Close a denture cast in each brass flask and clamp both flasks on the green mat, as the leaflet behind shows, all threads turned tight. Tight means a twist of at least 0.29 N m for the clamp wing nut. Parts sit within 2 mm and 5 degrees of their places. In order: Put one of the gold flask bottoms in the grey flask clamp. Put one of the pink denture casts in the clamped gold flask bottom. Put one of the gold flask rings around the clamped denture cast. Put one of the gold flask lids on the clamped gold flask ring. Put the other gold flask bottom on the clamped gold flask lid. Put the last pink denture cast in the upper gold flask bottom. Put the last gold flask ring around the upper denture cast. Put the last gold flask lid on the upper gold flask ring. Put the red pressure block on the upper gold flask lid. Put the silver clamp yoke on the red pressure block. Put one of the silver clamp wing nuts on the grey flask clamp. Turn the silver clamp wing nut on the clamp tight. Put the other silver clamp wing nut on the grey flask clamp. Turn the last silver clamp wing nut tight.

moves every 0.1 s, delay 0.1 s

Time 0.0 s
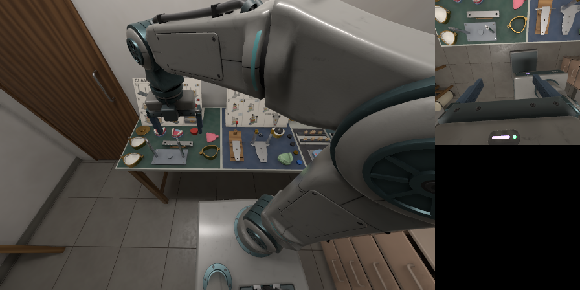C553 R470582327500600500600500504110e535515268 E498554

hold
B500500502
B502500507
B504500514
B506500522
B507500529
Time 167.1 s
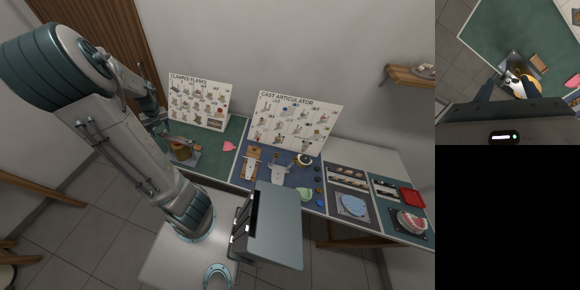C553 R428635374500600499587500550062e444524305 E426554

R505498523
R517499525
R527500519
R531500508
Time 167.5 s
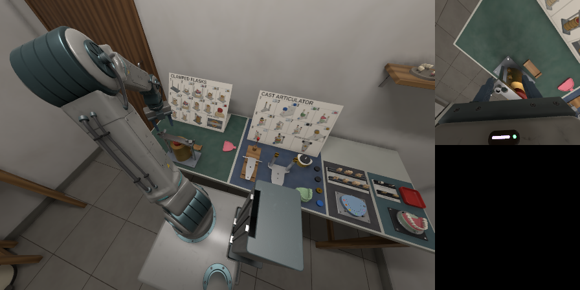C553 R432634383500600499587500550062e442527310 E426554

R528500491
R522500478
R508500470
R493500469
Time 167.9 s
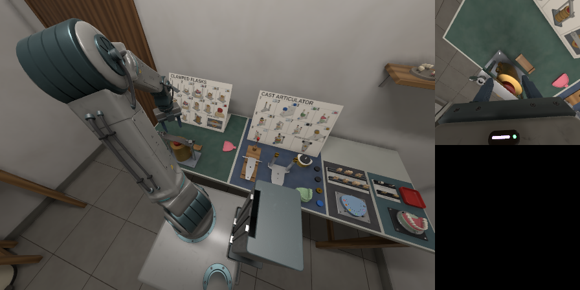C553 R443635378500600499587500549062e448524309 E426554

R478501478
R469501491
R470500507
R476500522
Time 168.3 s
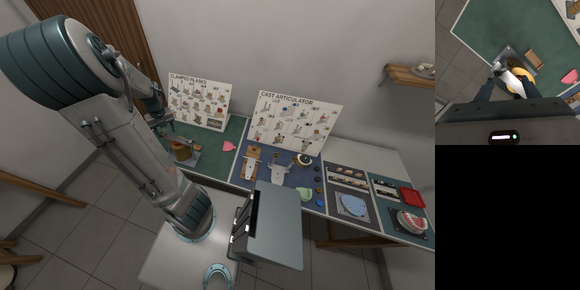C553 R434635371501600499587500550062e449522303 E426554

R492500531
R508501531
R523500521
R531500508
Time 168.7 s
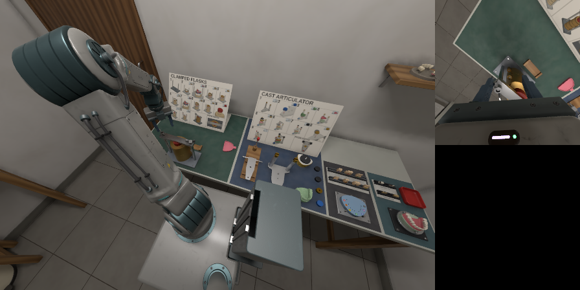C553 R432635383500600498587500550063e443527310 E426554

R530500492
R523500478
R507500469
R493500469
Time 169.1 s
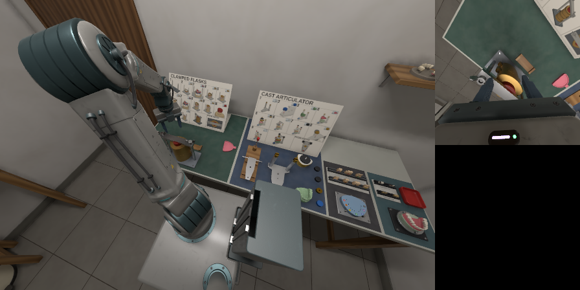C553 R443635378500600499587500549062e449524309 E426554

R478501479
R470501492
R470501507e480508504
R476500521
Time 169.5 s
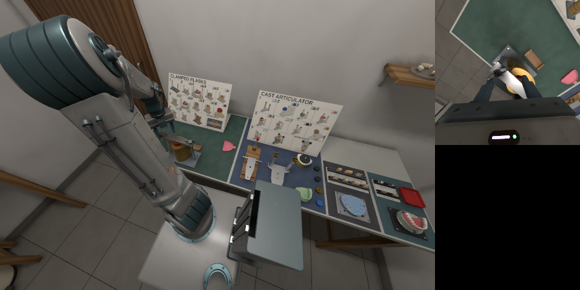C553 R434635372501600499587500550062e449522304 E426554

R491500530
R508501531
R524500521
R531500509
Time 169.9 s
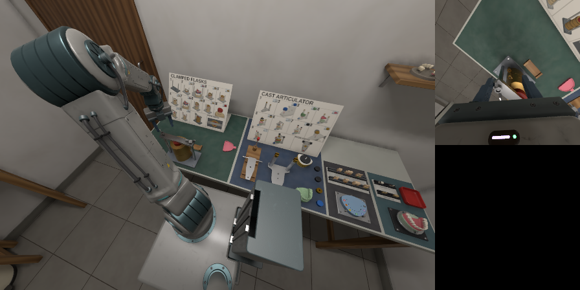C553 R432635383500600499587500550063e443527310 E426554

R530500492
R523500478
R508500469
R493500469
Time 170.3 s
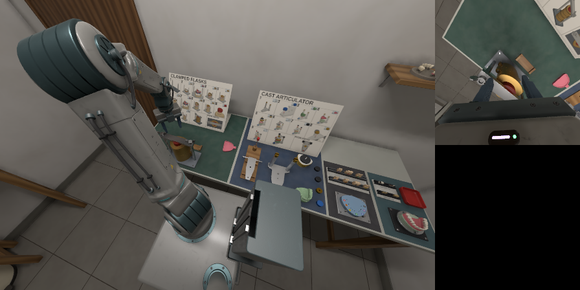C553 R443635378500600499587500549062e448524309 E426554

R478501479
R469501492
R470501508
R476500522
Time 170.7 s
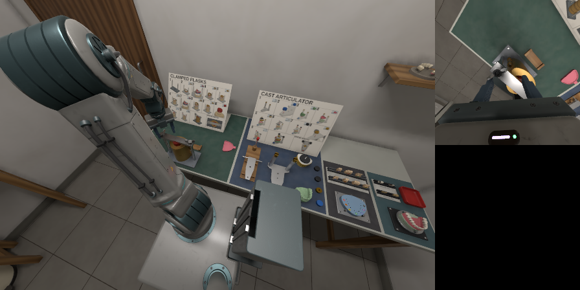C553 R433635372501600499587500550062e449522304 E426554

R492500531
R508500531
R523500520
R531500508
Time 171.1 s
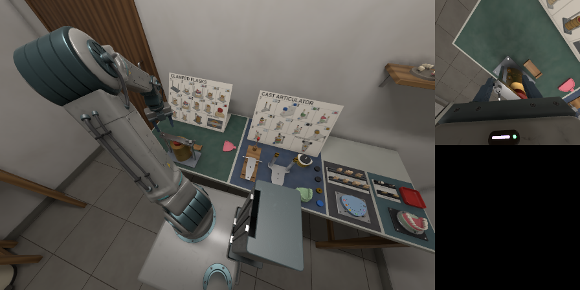C553 R432636383501600498587500550063e443527311 E426554

R530500491
R523500478
R507500469
R492500469
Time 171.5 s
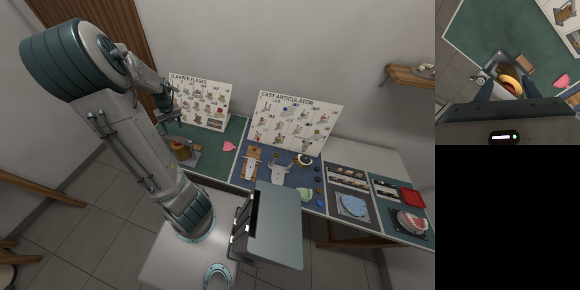C553 R443636378500600499587500549062e448524309 E426554

R478501480
R470501492
R474500507
R483500518e483509511
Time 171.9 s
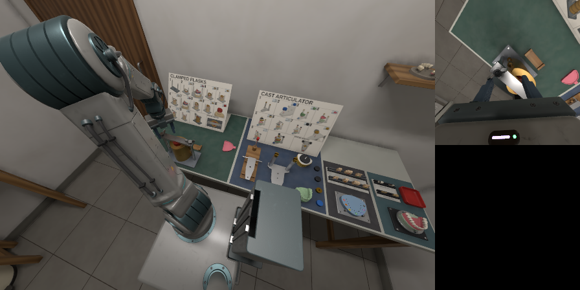C553 R434636371501600499587500550062e449522304 E426554

R491501516500500501500e487507509
R495501506
R495501495
R493502489
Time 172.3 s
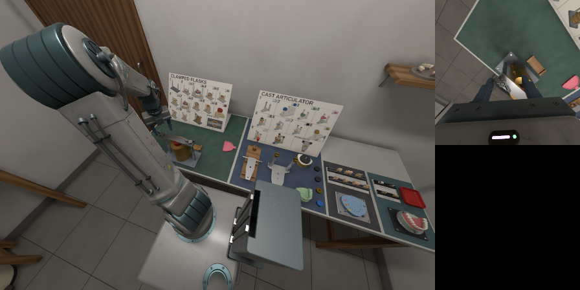C553 R430636376500600499587501550062e444525307 E426554

R495502492
hold
R500500500
hold
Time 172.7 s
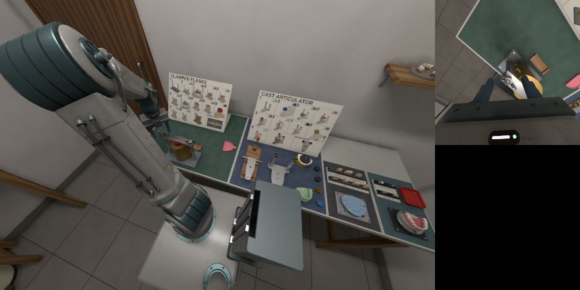C553 R429637373500600499587501550062e444524305 E426554

hold
R500500500500500500468
hold
hold
